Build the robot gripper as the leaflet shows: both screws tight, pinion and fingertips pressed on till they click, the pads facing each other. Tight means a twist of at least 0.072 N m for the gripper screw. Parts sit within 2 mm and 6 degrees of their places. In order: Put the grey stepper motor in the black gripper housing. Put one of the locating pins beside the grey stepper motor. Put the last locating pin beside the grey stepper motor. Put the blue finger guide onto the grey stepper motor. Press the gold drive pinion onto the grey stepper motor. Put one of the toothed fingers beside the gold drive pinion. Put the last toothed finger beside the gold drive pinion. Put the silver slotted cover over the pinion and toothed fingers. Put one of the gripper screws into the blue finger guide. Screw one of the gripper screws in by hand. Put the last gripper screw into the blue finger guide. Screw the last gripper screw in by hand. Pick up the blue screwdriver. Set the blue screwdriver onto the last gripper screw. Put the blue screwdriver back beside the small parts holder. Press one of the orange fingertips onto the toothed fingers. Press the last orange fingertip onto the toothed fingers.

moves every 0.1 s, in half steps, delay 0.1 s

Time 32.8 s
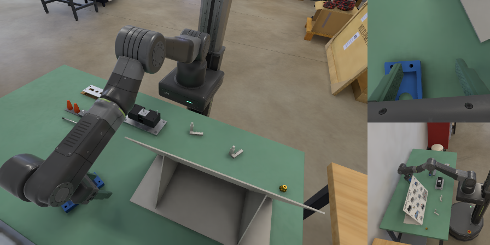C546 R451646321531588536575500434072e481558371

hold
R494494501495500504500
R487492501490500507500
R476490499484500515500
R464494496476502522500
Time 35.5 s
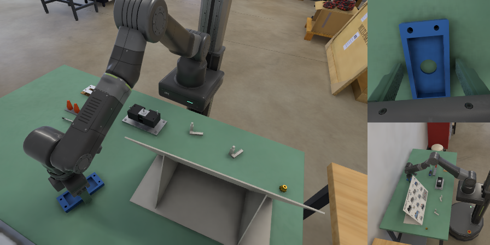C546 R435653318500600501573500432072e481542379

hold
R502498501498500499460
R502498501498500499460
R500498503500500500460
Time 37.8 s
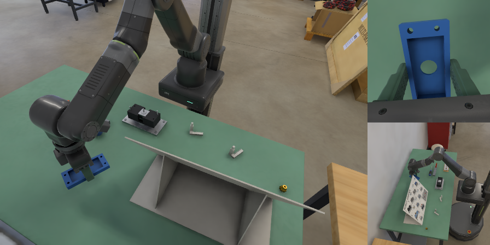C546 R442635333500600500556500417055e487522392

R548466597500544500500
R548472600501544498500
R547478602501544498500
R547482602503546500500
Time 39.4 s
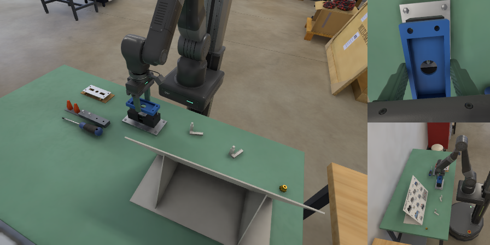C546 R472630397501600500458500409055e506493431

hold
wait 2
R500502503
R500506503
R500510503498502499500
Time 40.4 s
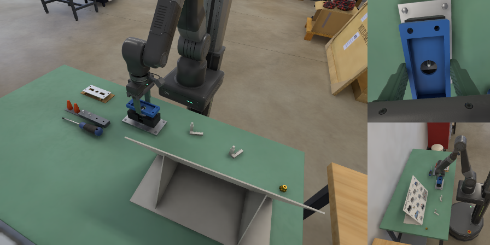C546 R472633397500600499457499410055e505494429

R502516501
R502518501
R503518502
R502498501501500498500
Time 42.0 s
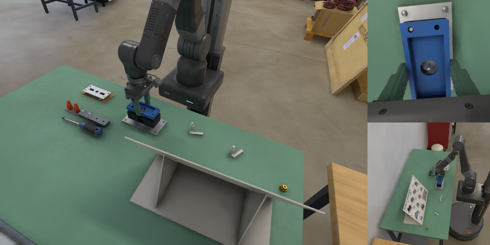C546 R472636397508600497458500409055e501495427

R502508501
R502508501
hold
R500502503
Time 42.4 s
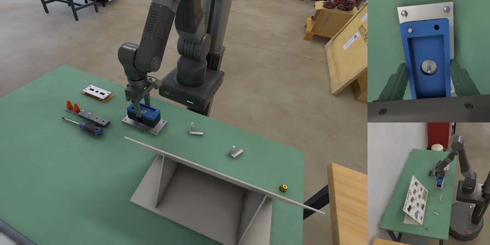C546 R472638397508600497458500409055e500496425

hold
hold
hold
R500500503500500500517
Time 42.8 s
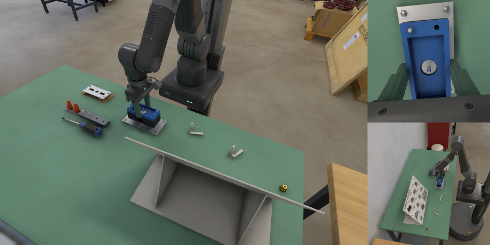C546 R472638397508600496458500409055e500496425

hold
hold
hold
hold
hold
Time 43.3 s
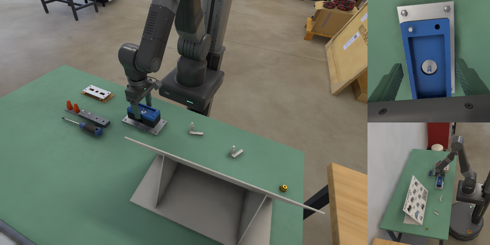C546 R472638398508600497458500409072e500496425

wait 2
R500488500
R504476498
R520466490497500498500
R543464479496500492460
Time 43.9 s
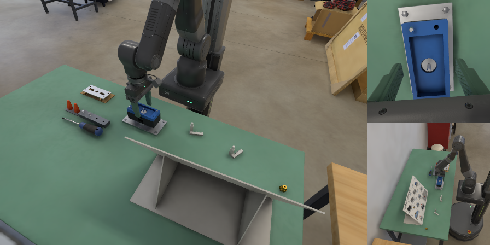C546 R474634397508600496458500409072e503494429

R570468462494502488460
R591478450492502484460
R603486444490500483500
R606490444490500480500
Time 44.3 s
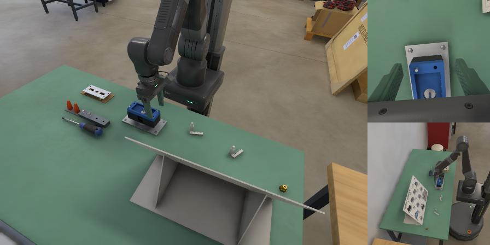C546 R492629387518598490457499410055e511492432

R606492444490502480472
R604494443490502480500
R604496443490502480500
R604496443490502480500
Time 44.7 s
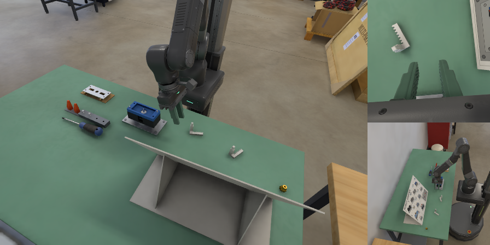C546 R514627374531594484456499410027e517493428

R606498444490502480500
R606500444488500479500
R604502443490500480500
R603504441490502480500
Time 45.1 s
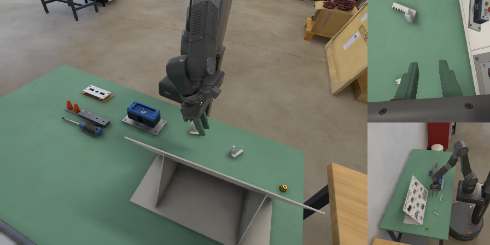C546 R537627362543587477455498411027e522495422

R603506444491502478500
R603506444490502480500
R601506443490502480500
R602508446490500480500
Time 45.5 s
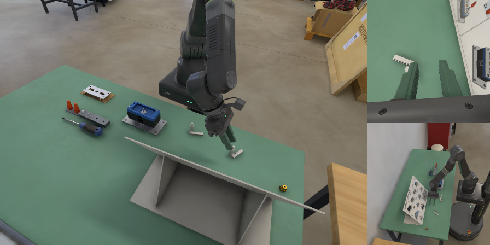C546 R559629349554579471454499411027e529500412

R600512445490500480500
R600514445490502480500
R600518445491502481500
R596520447491502481500
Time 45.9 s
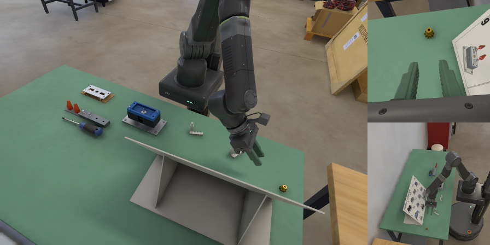C546 R581632337564569466453500412027e537508401

R587524452490502483500
R575528458492500484500
R557532470494500488500
R538532478496502492500
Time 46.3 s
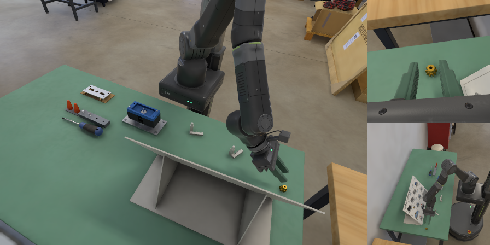C546 R598638328571559462453500412027e544518391

R521526488
R508518496498500496500
R502508501
R499502502
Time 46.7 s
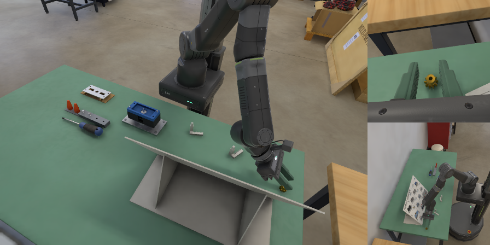C546 R601643326572557461452500412027e545523387

hold
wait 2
R499502502
R499506502
R499514502500502500500
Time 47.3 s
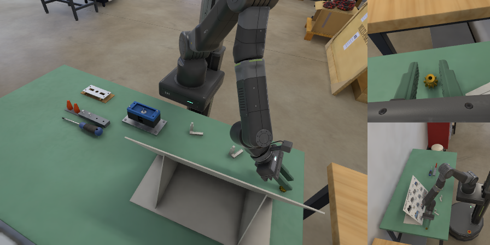C546 R601643326572557461452500412027e546524386

R499518502
R500518503
R499516502
R499510502
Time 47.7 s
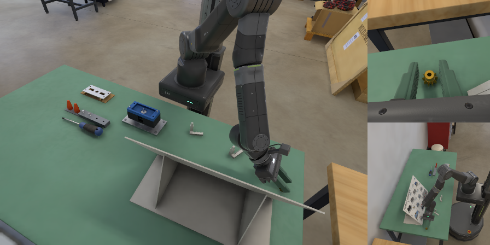C546 R601647326572557460452500413027e546527384

R499504502
R499502504
R499500504
hold
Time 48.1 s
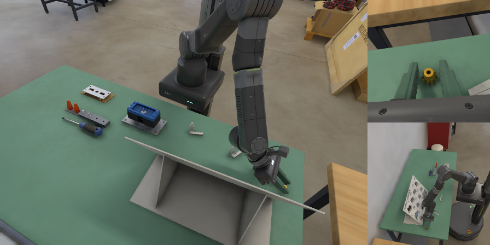C546 R601649326572557460451500413027e546528383

R499498502500500500472
hold
hold
hold
hold
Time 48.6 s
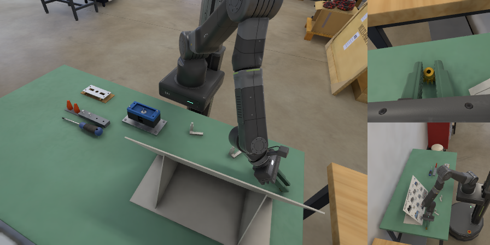C546 R601649326572557460451500413012e546528383

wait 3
R498486503
R496474505
R483458513499502502500
R466444520499504502500
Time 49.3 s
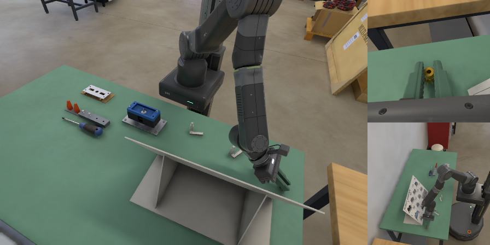C546 R600645326572557460451500413012e545523386

R440442535502508501500
R420448545502510501500
R408456551502510501500
R404466553502512501500
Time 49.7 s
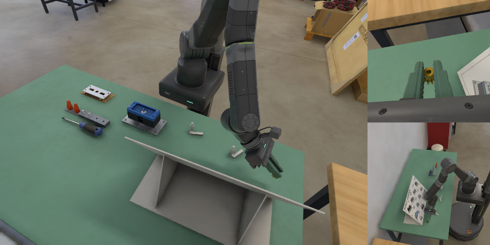C546 R586634334568558456446500416012e535511397

R403472555502512501500
R401476557502512501500
R399480557500512503500
R399484557500512503500
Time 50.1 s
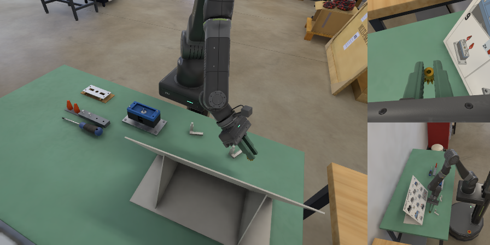C546 R565628345564559451438500421012e523503407

R399486557502512501500
R399488557502512501500
R397490556500514500500
R398490554500514500500
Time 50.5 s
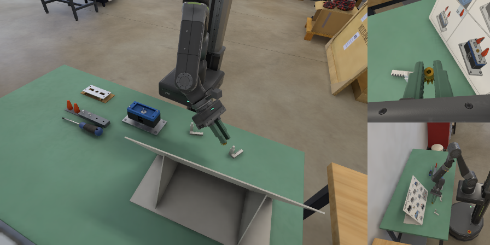C546 R543625358558560445431500427012e511498416

R398492554500512500500
R399494557499512502500
R399496557499514502500
R397498556500514500500
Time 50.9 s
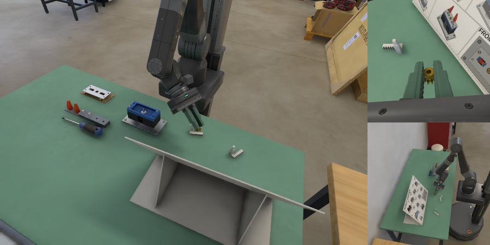C546 R521624370553560439425500434012e499496425

R398500554500512500500
R398502554498512499500
R397502556498514499500
R398504554498514499500
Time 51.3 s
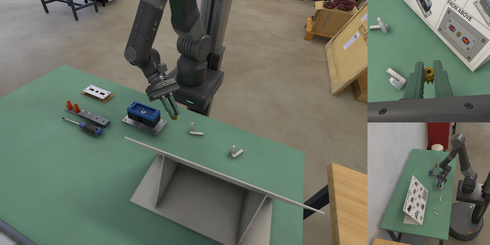C546 R499624382547559434419500442012e487497433

R406506550498512499500
R417508546500510500500
R433510537500508500500
R448510526500506500500
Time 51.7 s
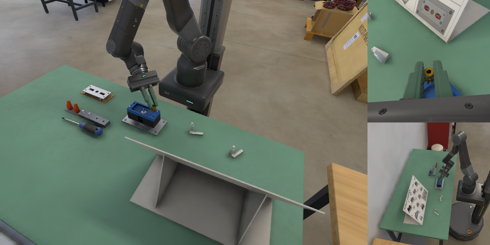C546 R480625392542558430414500449012e476499440

R465510517500504500500
R480510510
hold
hold
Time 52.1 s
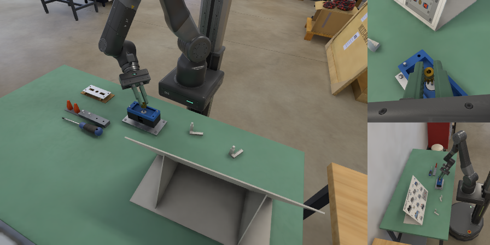C546 R473627396540557429413500451012e472501441

hold
hold
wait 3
R501500498
hold
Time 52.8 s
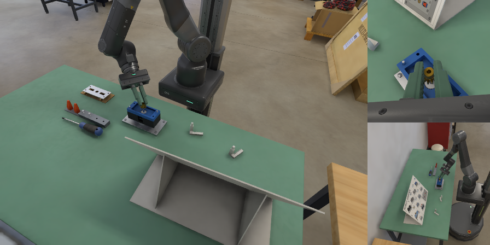C546 R473627396540558429413500451012e472501441

R503500500
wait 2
R502500501
R502504501499502502500
R502508501499504502500
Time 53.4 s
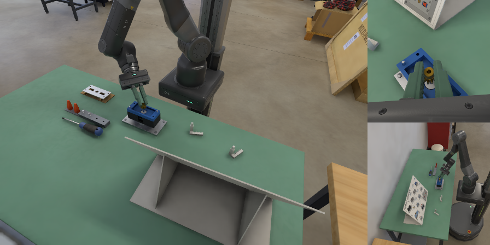C546 R473628396539558428413500452012e471502441

R502510501
R502510501
R503510500
R503508500
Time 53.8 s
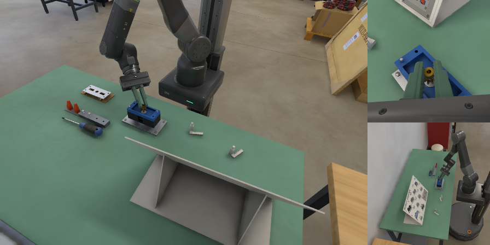C546 R473630396538557428412500453012e468503440

R502508501
R502510501
R501510498
R501510498
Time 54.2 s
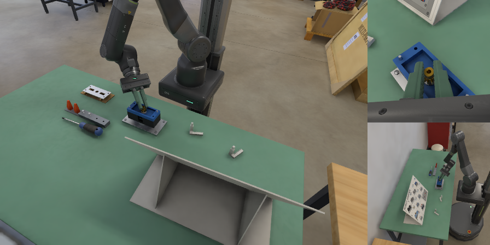C546 R473632396539557428412500453012e466505439

R502510501
R502512501
hold
R501500498500500500500
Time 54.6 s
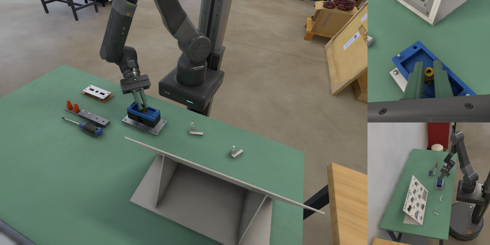C546 R473633396539556427412499453012e464506439

R502500501502500501500
hold
hold
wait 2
R503500500502500501516
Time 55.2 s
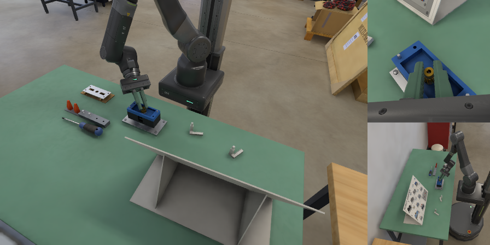C546 R473633396539557427412499453012e465506439

hold
R502500501502500501500
hold
hold
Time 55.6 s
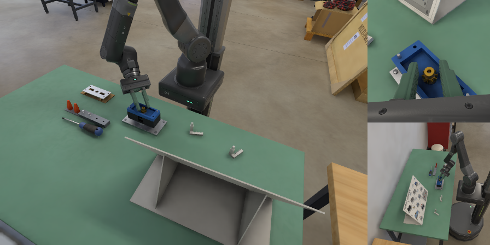C546 R473633396538557428412499453028e465506439

hold
R503490500
R506478499502498501500
R525470496505488506500
R549470494508476513497
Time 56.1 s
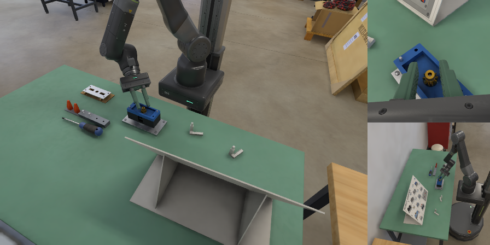C546 R475629395540559430414499450028e472502440

R574478490511462518500
R591486488515452521500
R598494485514444518500
R601500485512442514500
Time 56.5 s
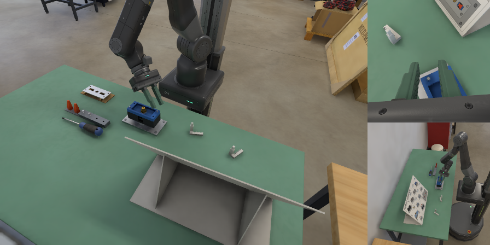C546 R493626393551571452436494423025e491495435

R599508486511440508500
R598514488509440504500
R589520486506446499500
R580524489505452496500
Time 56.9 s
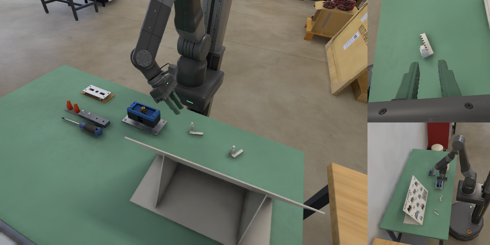C546 R514629389562576482474498403025e501496424

R560530492504462495500
R544532495501474496500
R522526497498486496500
R510518500
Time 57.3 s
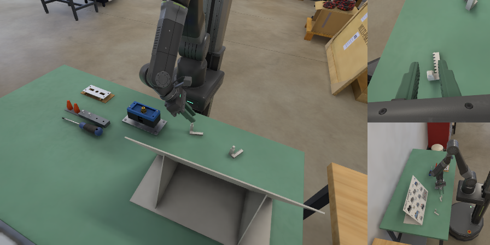C546 R524635388567575497496500400025e504502412

hold
R500502503500500500500
hold
hold
hold
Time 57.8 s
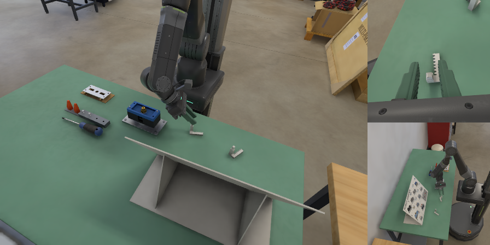C546 R524636388567574497496499400025e503503410

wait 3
R499500502
hold
hold
R500498503
hold
R500502503
R500510503
R500518503
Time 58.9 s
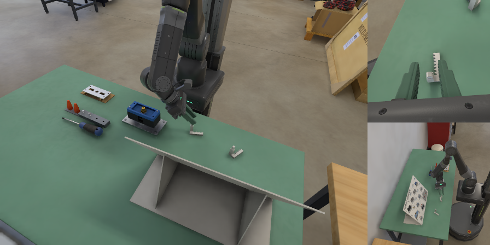C546 R524637388567574497496499400025e503503409

R500526500
R500528500500500500500
R500528500
R500524503
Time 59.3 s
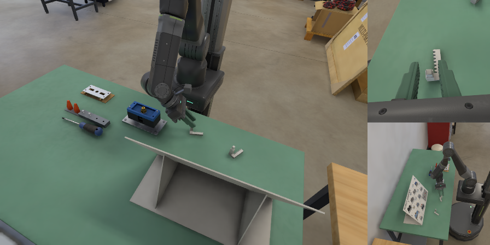C546 R524642388567574497496500400025e500508403

R500520503500500500500
R500512503
R500506500
hold
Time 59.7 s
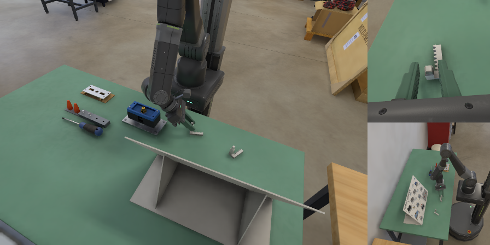C546 R524646388567574497496500400025e499510400

hold
R500500503500500500475
hold
hold
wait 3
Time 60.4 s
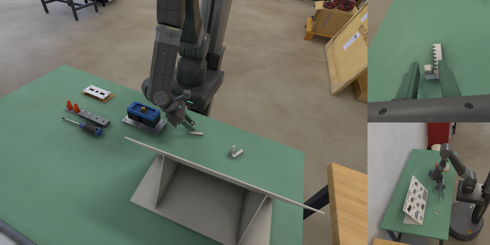C546 R524647388567574497496500400025e499511400

hold
hold
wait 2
R500488503
R499474502499498502500
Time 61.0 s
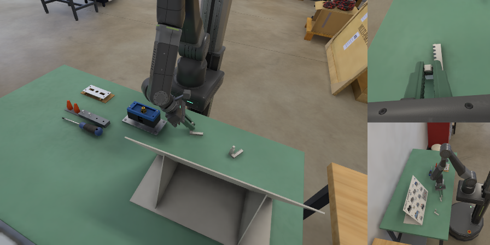C546 R524647388567574497496500400010e499510401

R495454504494492505500
R489438505489482512500
R479434505481470519500
R472442504477458525500
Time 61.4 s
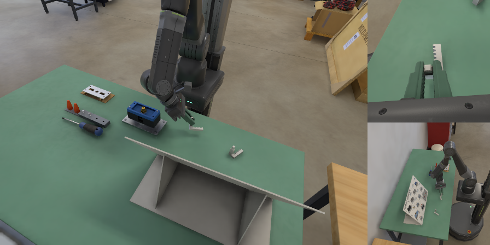C546 R522636388562578499506494400010e506499415

R468454506475452527500
R468462506477450528500
R468470506480448527500
R468476506483446527500
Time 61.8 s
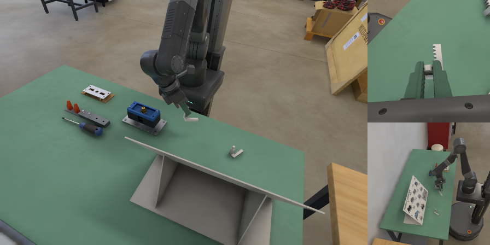C546 R515626389545589503543482411010e513492429

R466480505487444525500
R466482505489444524500
R468484504492444524500
R468486506494444525500
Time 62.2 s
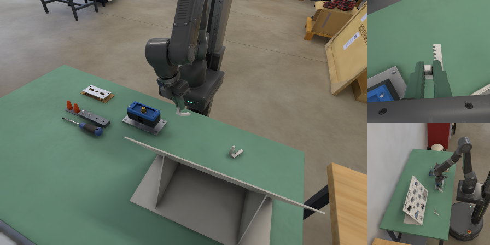C546 R508622390525596509578486439010e517490435

R468490506498442523500
R468490506501442523500
R466492505505442521500
R466494505507442520500
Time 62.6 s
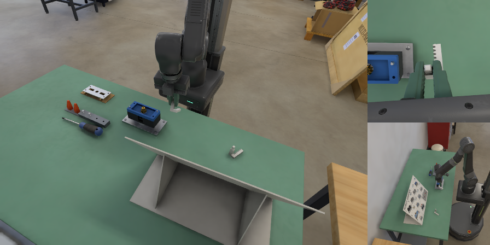C546 R501620391503599514598500478010e520490438

R466496505510444520500
R468496506513444519500
R468496506516444519500
R466498505520444517500
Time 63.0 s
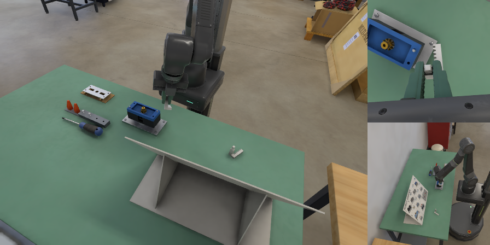C546 R494619392481596520597514522010e521490435

R465502507523444517500
R467502508525446516500
R468504506528448516500
R468506506529450514500
